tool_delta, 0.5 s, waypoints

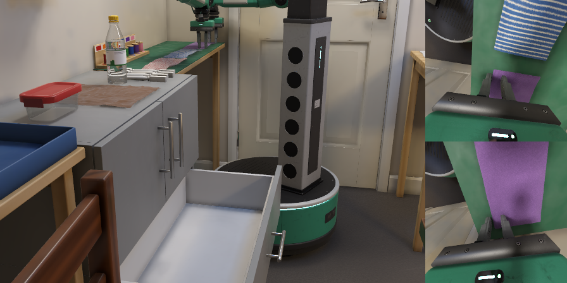R 0 314 2592, 0 100 1, -97 -1 24, 22. L -50 314 2394, 1 100 0, -97 1 23, 22. Base. Camera 1127, 0 32 95, 100 0 0

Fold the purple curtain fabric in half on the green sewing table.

R500504502501500500493 L501505503500501500494 B500500500
